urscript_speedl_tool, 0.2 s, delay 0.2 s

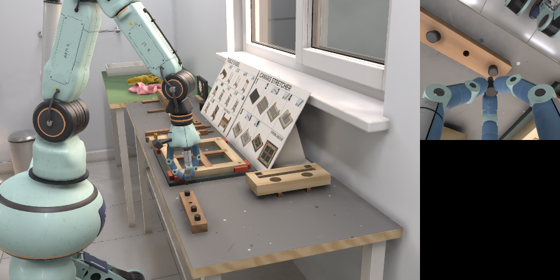R -89 494 1174, 1 100 0, -26 1 97, 9, tips 0 -11 146, 11 7 146, -11 6 146. Base. Camera 585, -1 32 95, 100 5 0

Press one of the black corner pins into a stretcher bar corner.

speedl(in_tool([-0.008, 0.226, 0.001, 0.00, 0.00, 0.00]), a=5)
rq_move(213)
set_thumb([0.000, 0.000, 0.000])
set_index([0.000, 0.000, 0.000])
set_middle([0.000, 0.000, 0.000])
set_base([0.000, 0.000, 0.00])
